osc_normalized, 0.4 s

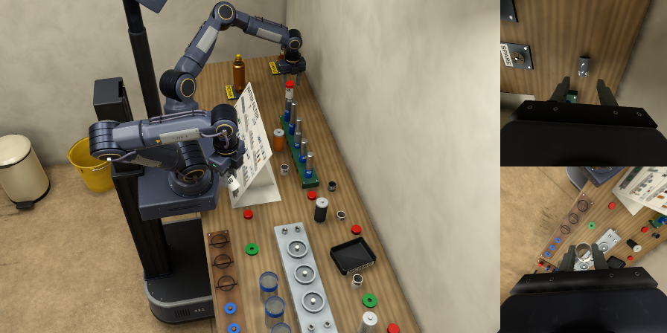R 172 -372 395, 0 0 -100, 71 70 0, 31. L 559 383 123, 0 0 -100, 100 3 0, 52. Base. Camera 85 -1281 1416, 11 67 -73, 98 -18 -2

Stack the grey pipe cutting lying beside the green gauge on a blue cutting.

[0.002, 0.001, 0.000, 0.000, 0.000, 0.000, 1.00, 0.000, -0.006, -0.381, 0.000, 0.000, 0.000, 0.05, 0.000, 0.000, 0.000]
